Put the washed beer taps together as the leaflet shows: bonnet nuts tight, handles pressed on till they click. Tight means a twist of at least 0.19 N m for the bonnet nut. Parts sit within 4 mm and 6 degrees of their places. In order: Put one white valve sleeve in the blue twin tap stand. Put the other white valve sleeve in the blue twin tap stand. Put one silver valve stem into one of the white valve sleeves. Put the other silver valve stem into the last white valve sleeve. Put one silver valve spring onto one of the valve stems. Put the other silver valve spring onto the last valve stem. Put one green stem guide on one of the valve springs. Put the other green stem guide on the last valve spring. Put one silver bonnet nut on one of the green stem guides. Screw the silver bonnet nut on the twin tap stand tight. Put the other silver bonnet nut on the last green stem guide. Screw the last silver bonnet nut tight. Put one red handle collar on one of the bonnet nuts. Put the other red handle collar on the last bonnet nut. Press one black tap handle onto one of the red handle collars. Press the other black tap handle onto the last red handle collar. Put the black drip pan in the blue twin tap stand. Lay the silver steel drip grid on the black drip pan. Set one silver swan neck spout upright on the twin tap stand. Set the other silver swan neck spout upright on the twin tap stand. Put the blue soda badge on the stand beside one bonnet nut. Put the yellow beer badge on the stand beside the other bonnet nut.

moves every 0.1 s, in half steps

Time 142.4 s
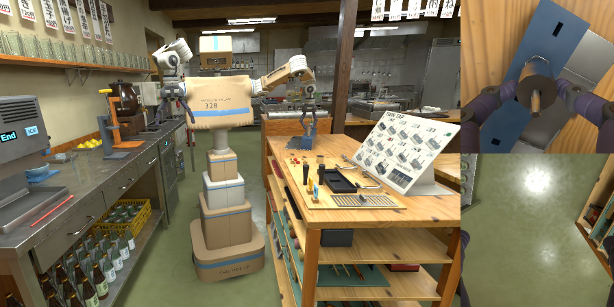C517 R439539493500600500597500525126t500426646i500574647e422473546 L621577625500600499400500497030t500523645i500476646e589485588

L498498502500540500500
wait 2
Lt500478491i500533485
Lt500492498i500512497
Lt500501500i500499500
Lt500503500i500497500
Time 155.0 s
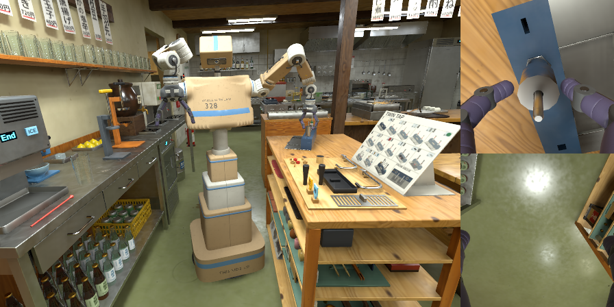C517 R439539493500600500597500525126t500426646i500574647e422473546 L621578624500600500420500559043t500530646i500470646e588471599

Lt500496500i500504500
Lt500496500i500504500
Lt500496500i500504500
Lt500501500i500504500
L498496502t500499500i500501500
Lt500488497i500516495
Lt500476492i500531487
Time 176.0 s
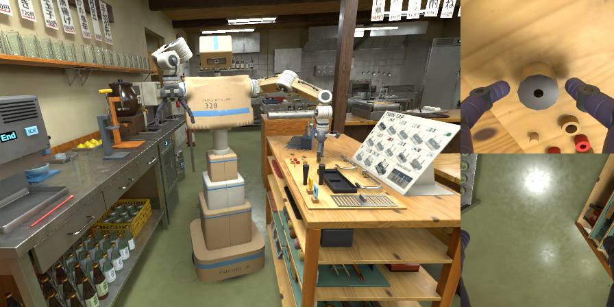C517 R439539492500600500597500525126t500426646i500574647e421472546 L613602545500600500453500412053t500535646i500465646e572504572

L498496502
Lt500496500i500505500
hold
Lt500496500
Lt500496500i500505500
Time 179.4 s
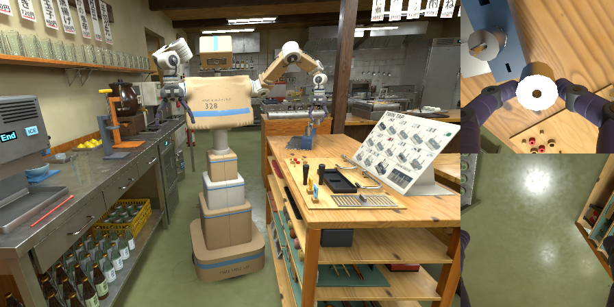C517 R439539493500600500597500525126t500426646i500574647e422473546 L630562611500600500585500447031t500524645i500477646e580468595

L522470594500430500500
L522472596500430500500
L524472596502432500500
L523472598502436500500
L523472598500440500500
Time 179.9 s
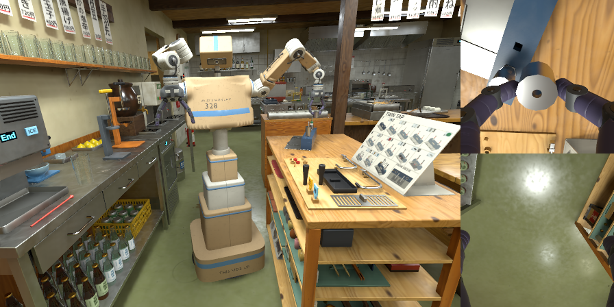C517 R439539493500600500597500525126t500426646i500574647e422473546 L636556638500600499600500509031t500524645i500477646e590462611

L524472596500444500500
L523474598502448500500
L523480600502456498500
L522486594500466498500
L518500581500476500500
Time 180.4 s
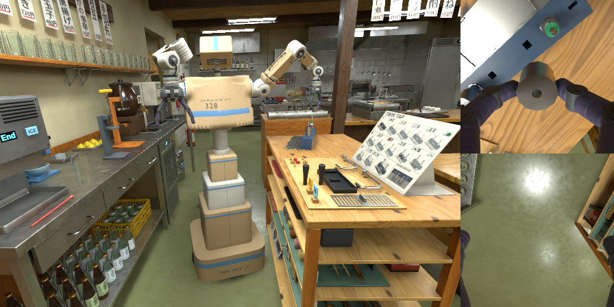C517 R439539493500600500597500525126t500426646i500574647e422473546 L643551664500600499587500549031t500524645i500477646e597461632

L513514560502486500500e533528531
L506520532502494498500e530530504
L500518512e520522494
L497510504
hold
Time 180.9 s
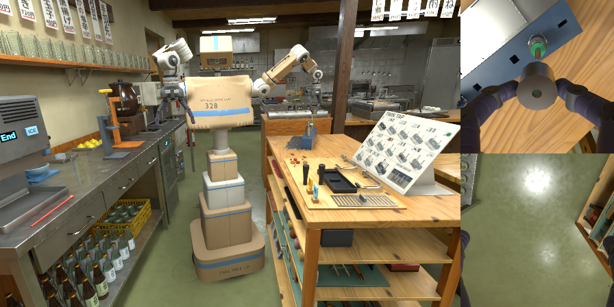C517 R439539493500600500597500525126t500426646i500574647e422473545 L645556670500600500585500553031t500524645i500477646e603467636

hold
hold
L491506516
L484518527
L488530520
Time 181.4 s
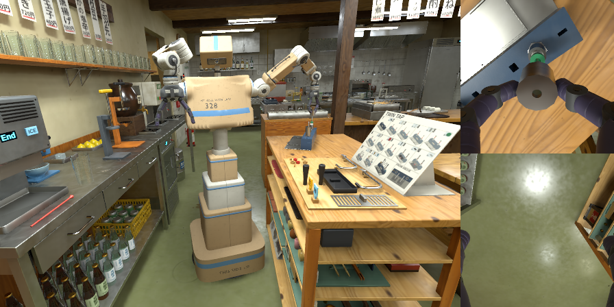C517 R439539493500600500597500525126t500426646i500574647e422473545 L643560673500600500585500553031t500524645i500477646e604468637

L492536509
L496536501
L498532500
L498524502
L497520504
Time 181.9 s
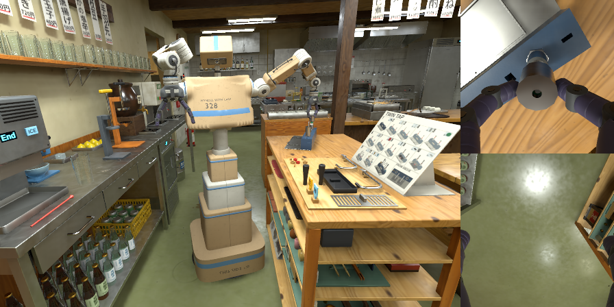C517 R439539493500600500597500525126t500426646i500574647e422473545 L643569674500600500585500553031t500524645i500477646e607473637

L497524504
L496530501
L498526500
L498518502
L498508502
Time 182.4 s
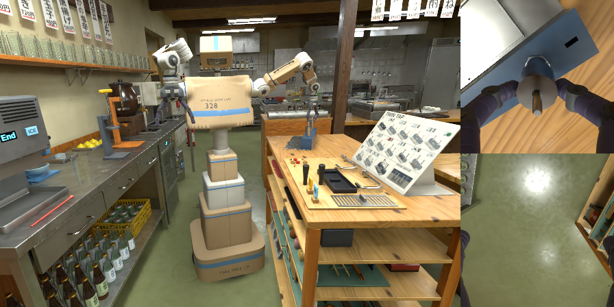C517 R439539493500600500597500525126t500426646i500574647e422473545 L643577674500600500585500553031t500524645i500477646e610477638

hold
hold
hold
L498498502500524500500t500472488i500541478
L498498502500552500500t500471487i500542477
L496500501500574500500
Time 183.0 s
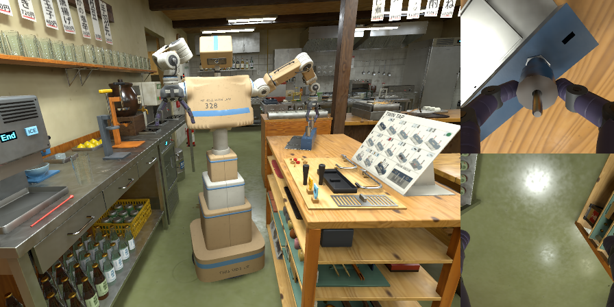C517 R439539493500600500597500525126t500426646i500574647e422473545 L643577674500600500593500535030t500524645i500477646e611479637

L496498501500590500500
L498498502500598500500
L498500502498602500500
L498498502498598500500
L498498502500598500500
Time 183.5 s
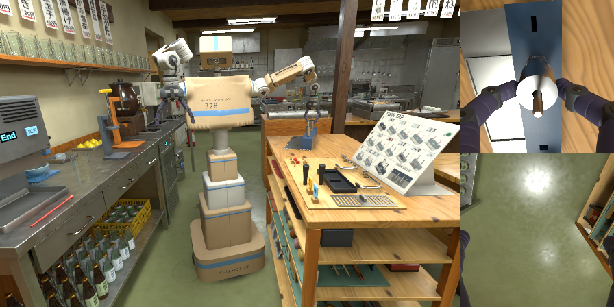C517 R439539493500600500597500525126t500426646i500574647e422473545 L643577674500600500586500449030t500524645i500477646e613484634

L498500502500600498500
L498500502498600500500
L498498502500600500500e504512499
L498498502500598500500e500500500
L498498502500596500500e500500500
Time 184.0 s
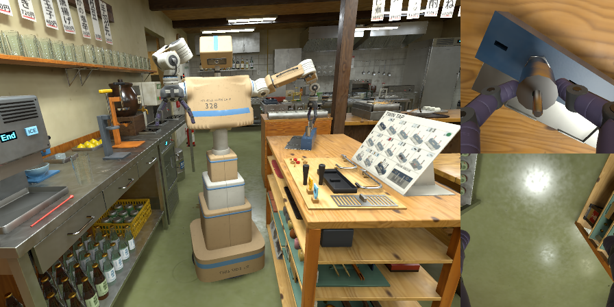C517 R439539493500600500597500525126t500426646i500574647e422473546 L643577674500600500508500400030t500524645i500477646e614488632

L498498502500598500500e500498502
L498498502500600500500
L498498502498600500500e500500500
L498498502498598500500
L498498502500596500500e500498500
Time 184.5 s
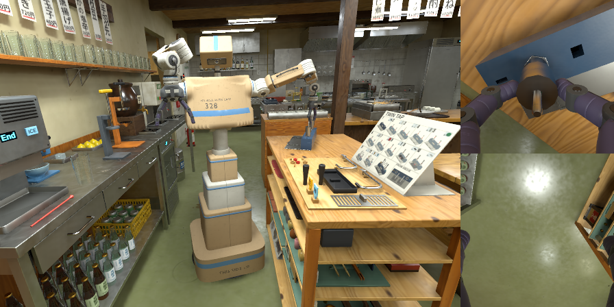C517 R439539493500600500597500525126t500426646i500574647e422473546 L643577674500600500424500435030t500524645i500477646e615488633

L498498500500582500500
L498498500500562500500
L498498500500536500500
hold
hold
